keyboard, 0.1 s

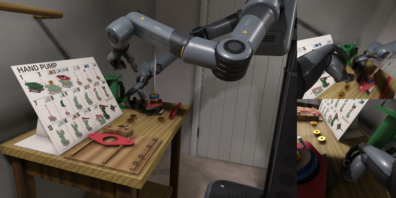R -55 335 1059, 19 93 -30, -93 8 -35, 10, tips 17 27 107, 26 64 109, 6 44 71, -13 41 63. L -81 116 915, 42 77 49, 75 0 -66, 37, tips 16 -10 123, 27 -82 125, 6 -44 75, -13 -40 67. Base. Camera 326, 0 26 97, 100 -1 0

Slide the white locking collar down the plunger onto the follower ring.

R> x10 index 0 -1 0 middle 0 0 -2 ring 0 0 -2
